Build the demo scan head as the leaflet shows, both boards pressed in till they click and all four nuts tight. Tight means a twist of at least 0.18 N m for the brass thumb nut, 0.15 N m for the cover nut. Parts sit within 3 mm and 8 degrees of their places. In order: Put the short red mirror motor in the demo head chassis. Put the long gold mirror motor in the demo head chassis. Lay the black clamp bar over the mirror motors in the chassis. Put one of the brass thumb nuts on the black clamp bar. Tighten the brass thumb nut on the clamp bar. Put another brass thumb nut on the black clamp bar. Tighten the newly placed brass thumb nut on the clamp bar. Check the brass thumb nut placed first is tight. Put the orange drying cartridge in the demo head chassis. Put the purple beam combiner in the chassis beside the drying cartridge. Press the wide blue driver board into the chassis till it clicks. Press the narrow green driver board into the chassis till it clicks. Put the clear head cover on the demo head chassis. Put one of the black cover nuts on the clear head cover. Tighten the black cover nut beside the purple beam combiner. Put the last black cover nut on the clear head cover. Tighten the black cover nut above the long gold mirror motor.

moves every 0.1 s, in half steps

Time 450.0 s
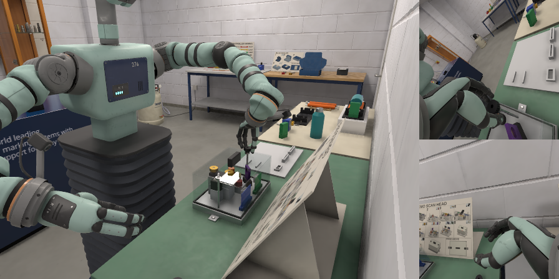C521 R468567335554557561575500434036t513515604i520563605m506563605e367548367 L531586449500600500545500411035t513485605i520437605m505437605e514515489

hold
hold
hold
hold
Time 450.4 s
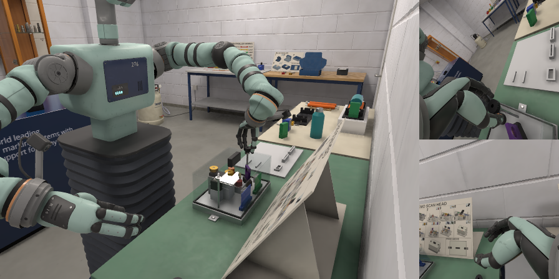C521 R467567335554557562575500434036t513515604i520563605m506563605e367548367 L531586449500600500544500410035t513485605i520437605m505437605e514515489

hold
hold
hold
Lt500498499
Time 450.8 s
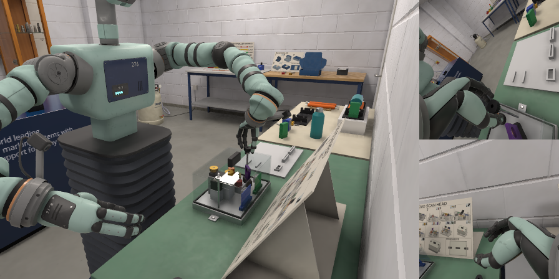C521 R468567335554557561575500434036t513515604i520563605m506563605e367548367 L531586449500600500544500410035t513485605i520437605m505437605e514515489

Lt500493499i500504500m500504500
Lt500494500
Li500504500m500504500
Lt500497500i500504500m500504500
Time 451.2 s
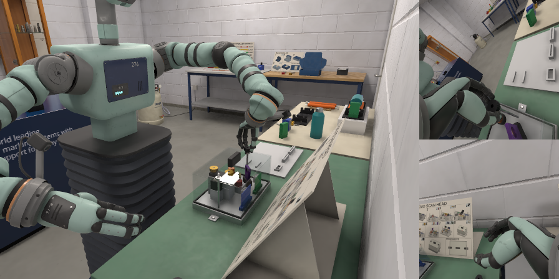C521 R468567335554557561575500434036t513515604i520563605m506563605e367548367 L531586449500600500544500410026t513479604i520441605m505441605e514515489

Lt500496500i500504500m500504500
Lt500501500i500504500m500504500
Lt500501500i500504500m500504500
Lt500499500i501500500m501500500
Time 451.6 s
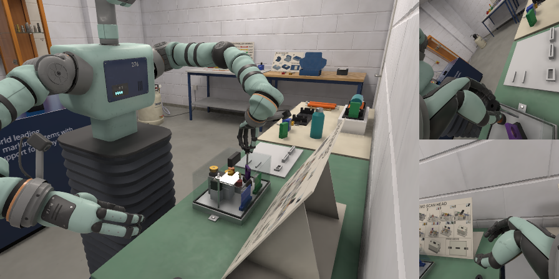C521 R467567335554557562575500434036t513515604i520563605m506563605e367548367 L531586449500600500544500410022t513479605i520445605m505444605e514515489

Lt500494499i500501499m500501499
Lt500490498i499503499m500503499
Lt501488497i499505499m500505498
Lt500491498i499504499m500504499
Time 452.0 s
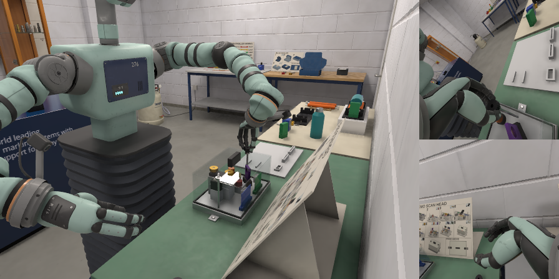C521 R468567335554557562575500434036t513515604i520563605m506563605e367548367 L531586448500600500544500410020t513477604i520445605m505445605e514515489

L500496504498528501500t500493498
L499496503498570501500e495482493
L498496501500594500500
L498496501500600500500
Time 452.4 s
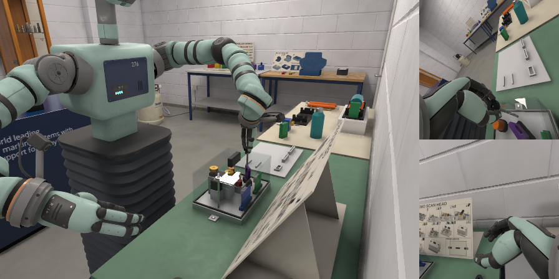C521 R467567335554557561575500434036t513515604i520563605m506563605e367548367 L531586448500600500502500400020t513477604i519445605m505445605e513511489

L498496501500602500500t500492498i500505499
L496496501500602500500t500491498m500505498
L497496503500600500500i500506499
L497496503498600501500t500491498
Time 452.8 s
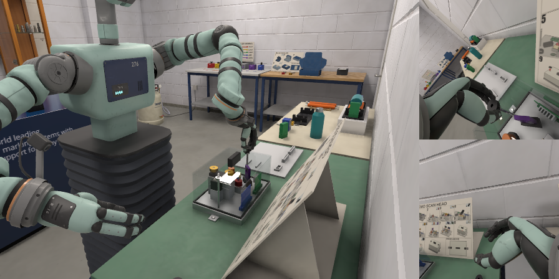C521 R468567335554557562575500434036t513515604i520563605m506563605e367548367 L531586448500600501430500428019t514477604i520445605m505445605e515501493

L495496504498600501500e520468548
L496496506500600500500
L498498505500602500500
L498498507498600501500
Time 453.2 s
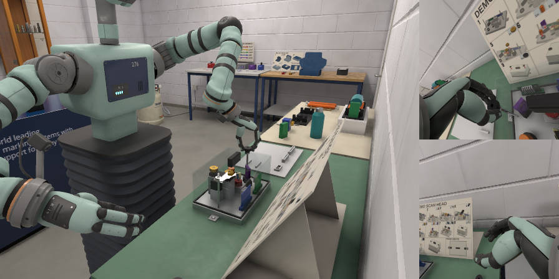C521 R468567335554557562575500434036t513515604i520563605m506563605e367548367 L531586448500600501400500498019t514476604i521445606m505444605e519494505

L498496507498600501500
L498496507500600500500
L500498506501600502500
L501498508501600502500
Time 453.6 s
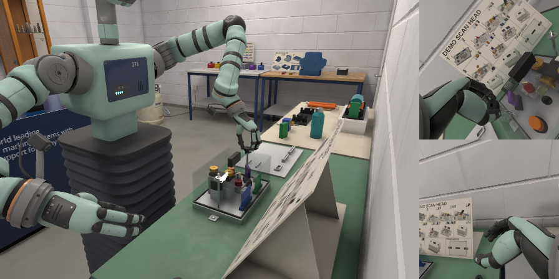C521 R468567335554557562575500434036t513515604i520563605m506563605e367548367 L530586449500600501428499569019t514475604i521445606m505443605e524493520

L501498508499600503500e506496545
L500500506499598503500e486470484
L503498503496596501500t499494498m500508497
L507494502496598500500e460462408
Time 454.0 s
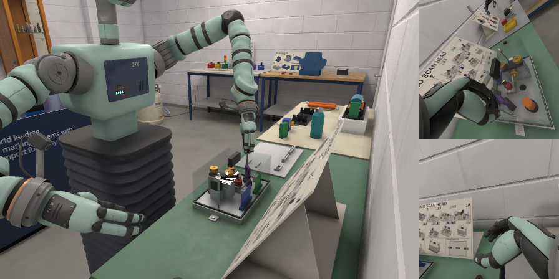C521 R468567335554558561575500434036t513515604i520563605m506563605e367548367 L530586449500600500496500600018t513475604i521446605m505443605e520486517

L507492502499600498500e485508442
L507498506503600501500
L508498505503600501500
L507498502502600499500
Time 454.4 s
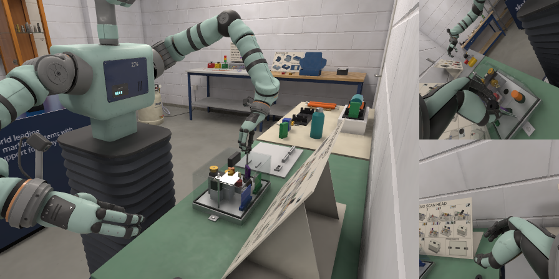C521 R467567335554557561575500434036t513515604i520563605m506563605e367548367 L531586449500600500560500580018t514476604i520447605m505444605e519491507

L506498500499600498500
L504498500499602498500
L504498499500602500500
L503498497500600500500
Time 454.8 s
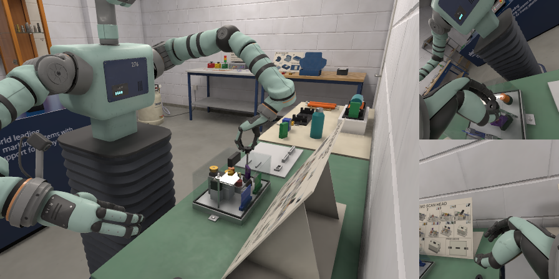C521 R467567335554557561575500434036t513515604i520563605m506563605e367548367 L531586449500600500600500505018t513476604i521447605m505444605e517504496

L501498497499600498500
L499498498499600498500
L497498499499600498500
L496498501499600498500e461492457
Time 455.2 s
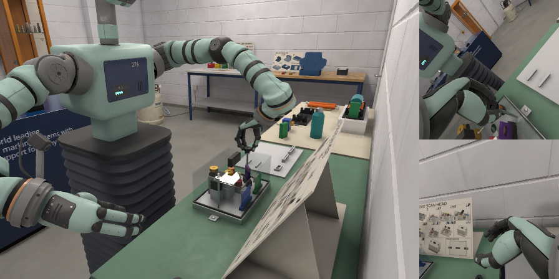C521 R468567335554557561575500434036t513515604i520563605m506563605e367548367 L532586449500600500581500441018t513476604i520447605m505444605e511511485

L494498502500578500500
L494496502500536500500
L496496501t498490498i499502499m500504499
L496498501497500499500
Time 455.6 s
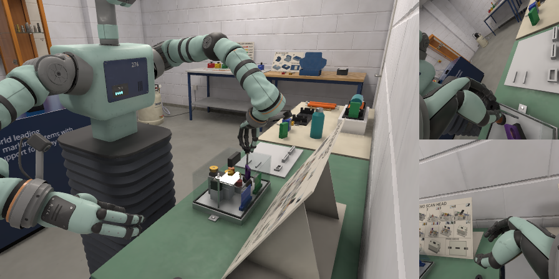C521 R468567335554557562575500434036t513515604i520563605m506563605e367548367 L531586449499600501546501411018t514477604i520448605m505445604e506508481

hold
hold
hold
Lt499494498i500501499m500503499
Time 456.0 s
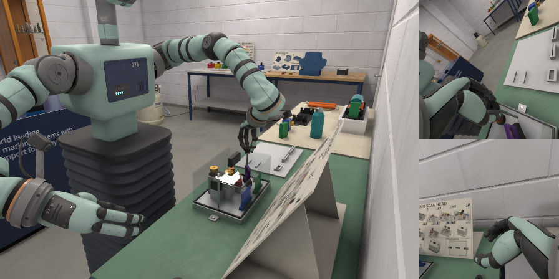C521 R468567335554557561575500434036t513515604i520563605m506563605e367548367 L531586449500600500546500411018t514477604i520447605m505445605e506508481

Lt500499500i500501500m500501500
Lt500501500i500499500m500499500
Lt500502500i500499500m500498500
Lt499502500i500498500m500498500
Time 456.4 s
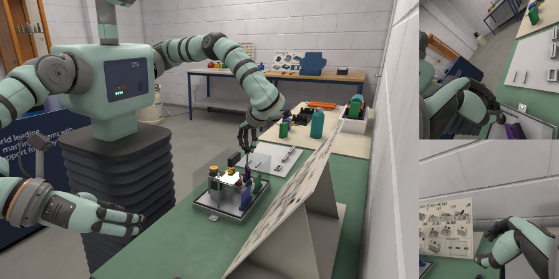C521 R467567335554557561575500434036t513515604i520563605m506563605e367548367 L531586449500600500546500411022t514479605i520446605m505444605e506508481

L499498503500500500500t499502500i500497500m500497500
Lt499506500i500492500m500494500
Lt499505500
hold
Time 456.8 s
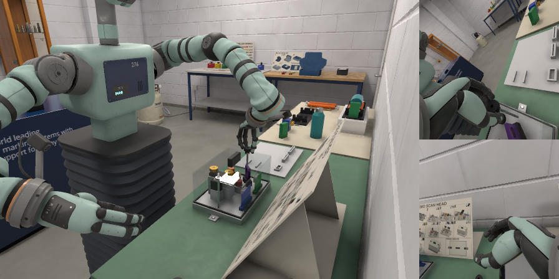C521 R467567335554557562575500434036t513515604i520563605m506563605e367549367 L531586448500600500546500411032t513484605i520439605m505438605e506508481

hold
L499496503500484500500
L499496503500444500500
L501498504500412500500
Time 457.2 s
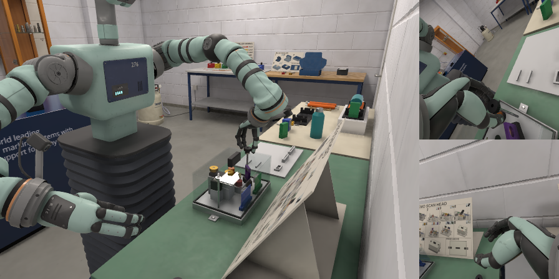C521 R467567335554557562575500434036t513515604i520563605m506563605e367548367 L531586448500600500563500422035t513485605i520437605m505437605e508510482

L501498504500400500500
L502498506498396501500
L500496506498396501500
L498496507500398500500
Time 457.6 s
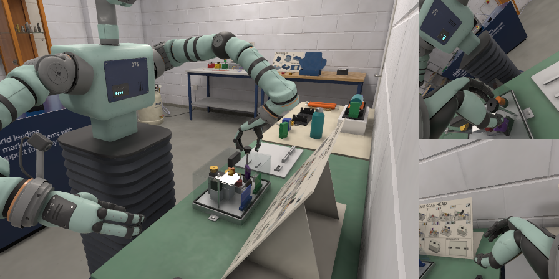C521 R468567335554557562575500434036t513515604i520563605m506563605e367548367 L532586448500600500599500488035t513485605i520437605m505437605e515506491

L498496505500398500500
L498496505498398501500
L498496505498398501500
L498496507498396501500
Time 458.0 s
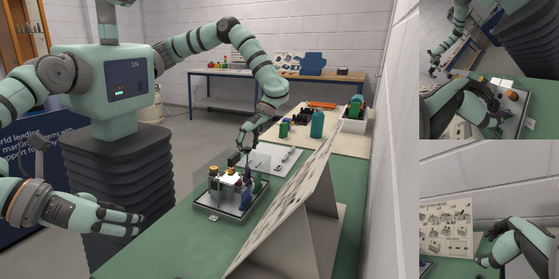C521 R467567335554557562575500434036t513515604i520563605m506563605e367549367 L531586449500600501579500561035t513485605i520437605m505437605e518493503

L498496505498398501500
L498496505500398500500
L497496503499398498500
L497498503499398498500
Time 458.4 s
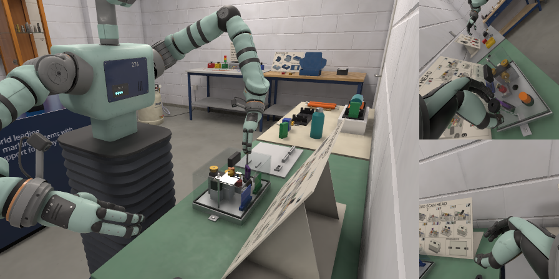C521 R467567335554557562575500434036t513515604i520563605m506563605e367549367 L531586449500600500512500599035t513485605i520437605m505437605e519485514

L494500507502398499500e542552585
L496498508502398499500e534558558
L500494504499398498500
L498494501497398499500
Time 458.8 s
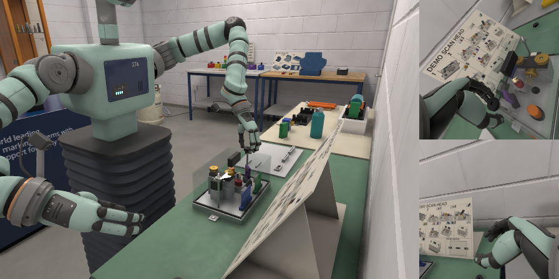C521 R468567336554558561575500434036t513515604i520563605m506563605e367549367 L531586450499600501439499579035t513485605i520437605m505437605e525494525

L495496498499398498500e484496427
L497498497501398497500
L497496499501398497500
L498496501501398497500
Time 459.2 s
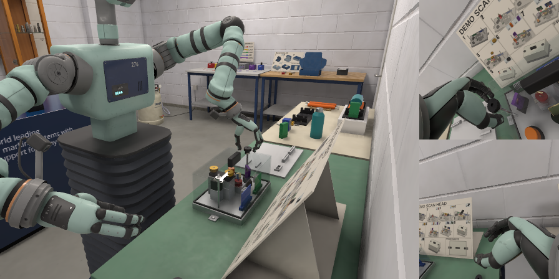C521 R467567335554557562575500434036t513515604i520563605m506563605e367549367 L531586449499600500401499513035t513485605i520437605m505437605e521495509

L498498501501398497500
L498498501500398500500
L500496500500398500500
L500496500502398499500
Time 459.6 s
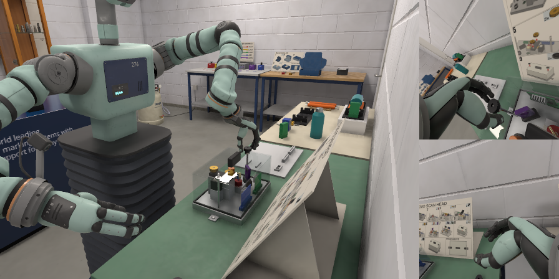C521 R468567335554557561575500434036t513515604i520563605m506563605e367548367 L531586448499600499415499447035t513485605i520437605m505437605e516500496

L498498501502398499500
L501498502502400499500
L501498504500400500500
L502498506499400498500
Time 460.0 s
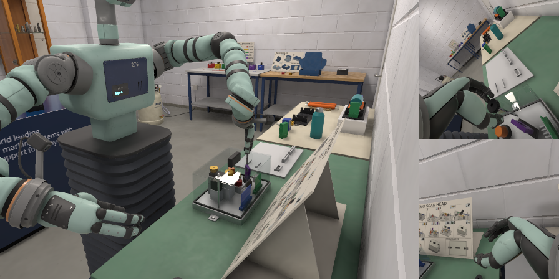C521 R467567335554557561575500434036t513515604i520563605m506563605e367548367 L531586448499600500487500401035t513485605i520437605m505437605e513509489

L501498508499400498500
L498498507500416500500
L500498504500456500500
hold
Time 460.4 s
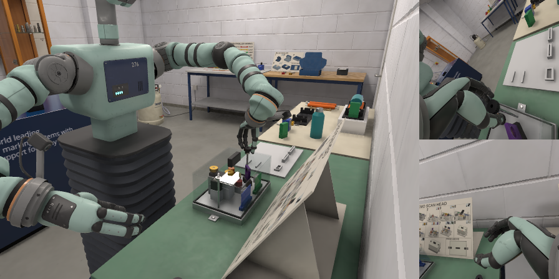C521 R468567335554557561575500434036t513515604i520563605m506563605e367548367 L531586449500600500544500410035t513485605i520437605m505437605e514516489

hold
hold
hold
hold
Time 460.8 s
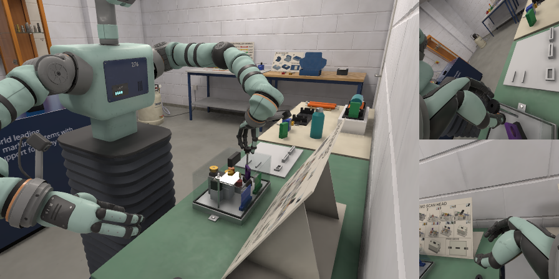C521 R467567335554557562575500434036t513515604i520563605m506563605e367548367 L531586448500600500544500410035t513485605i520437605m505437605e514516489

hold
hold
hold
hold
Lt500497500i500501501m500502501
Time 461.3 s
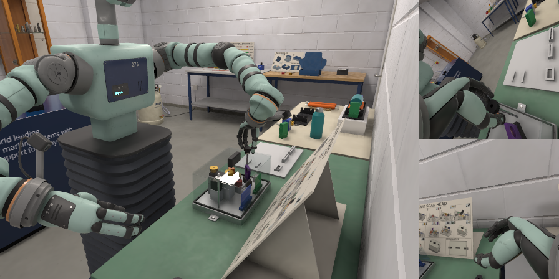C521 R467567335554557562575500434036t513515604i520563605m506563605e367548367 L531586448500600500544500410035t513485605i520437605m505437605e514516489

Lt500494500i500504501m500504501
Li500504500m500505500
Lt500495500i500506500m500506500
Lt500495500i500506500m500506500
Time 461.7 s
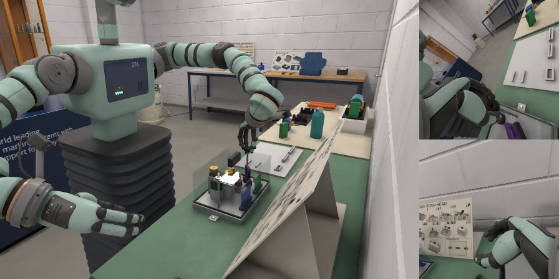C521 R468567335554557561575500434036t513515604i520563605m506563605e367548367 L531586448500600500544500410024t513479605i520443606m505443606e514516489

Lt500495500i500505500m500505500
Lt499500500i500506500m500501500
Lt500498499i499502499m500503499
Lt500493498i499503499m500505498
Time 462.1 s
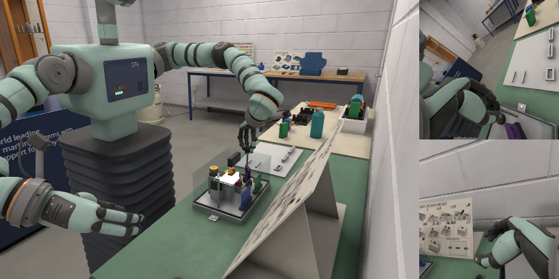C521 R467567335554557561575500434036t513515604i520563605m506563605e367548367 L531586449500600500544500410021t513478605i521446606m505444606e514516489

Lt501491498i499503499
L497498503500504500500
L497496503500538500500i499504499
L496496501500580500500t500492498
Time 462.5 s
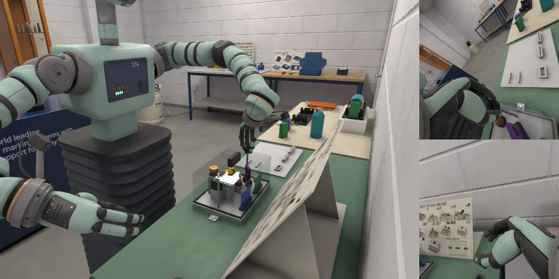C521 R468567335554557562575500434036t513515604i520563605m506563605e367549367 L531586448500600500524500403019t514477605i520446606m506445606e514514488

L496496501500598500500m500505498e497466503
L496496501500602500500t499492498i500505499
L496496501500602500500t499491497i499506498m500506498
L496496501500602500500t499490497i499507498
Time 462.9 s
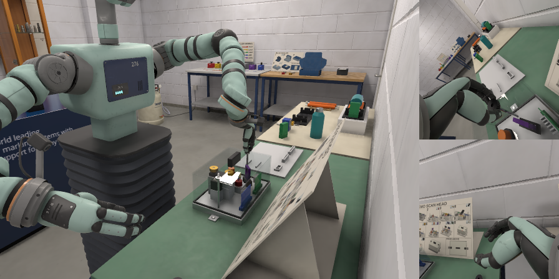C521 R468567335554557562575500434036t513515604i520563605m506563605e367548367 L531586448500600500449500414019t514476604i520445606m506445606e514505491

L497496503500602500500
L495496504501602502500
L496496506501602502500
L498496505498600501500e523476556
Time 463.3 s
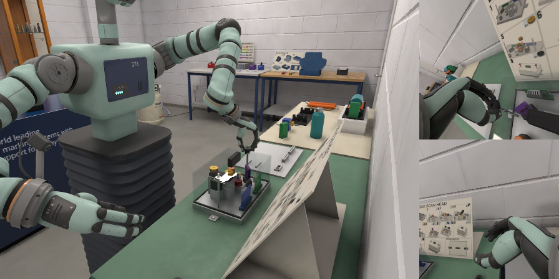C521 R468567335554557562575500434036t513515604i520563605m506563605e367548367 L531586448500600501403500475019t514476604i520445606m506445606e517497499

L498496505498602501500
L496496506498602501500
L498496505498602501500
L498496507501602502500
